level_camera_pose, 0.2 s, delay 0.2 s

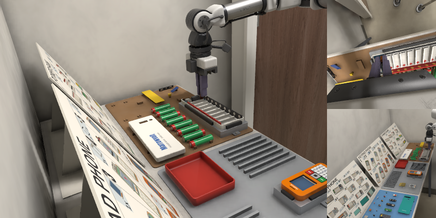R 90 353 853, 0 100 0, 43 0 -90, 8. Base. Camera 405, -4 43 90, 99 10 0
R523588463500600500543500410008 B500500500

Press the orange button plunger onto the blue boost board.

R523591463500600500543500410000
